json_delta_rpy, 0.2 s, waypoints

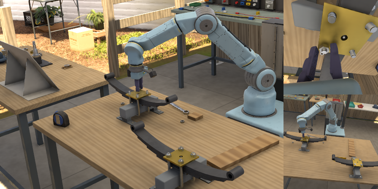R 532 -331 125, 1 0 -100, 90 43 0, 25. Camera 1645 1115 824, -57 -73 -37, -77 64 -7

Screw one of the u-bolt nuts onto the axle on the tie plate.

{"arm": {"position": {"x": -4.0, "y": 4.4, "z": 0.0}, "rotation": {"roll": -0.1, "pitch": 0.3, "yaw": 27.8}}}
